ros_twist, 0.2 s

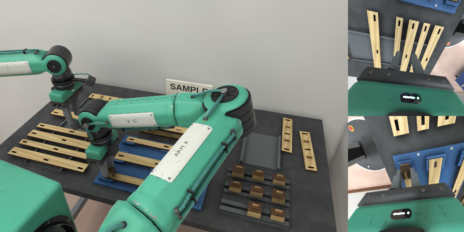R 446 17 44, 0 -1 -100, 99 11 0, 24. L 542 206 128, 0 0 -100, -99 -11 0, 34. Base. Camera -54 -440 731, 73 33 -60, 40 -91 -1

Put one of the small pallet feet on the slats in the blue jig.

right_twist: {linear: {x: 0.000, y: 0.000, z: -0.019}, angular: {x: 0.00, y: 0.00, z: 0.00}}
right_gripper: {position: 0.000}
left_twist: {linear: {x: 0.000, y: 0.000, z: 0.000}, angular: {x: 0.00, y: 0.00, z: 0.00}}
left_gripper: {position: 0.034}
cmd_vel: {linear: {x: 0.000, y: 0.000}, angular: {z: 0.00}}
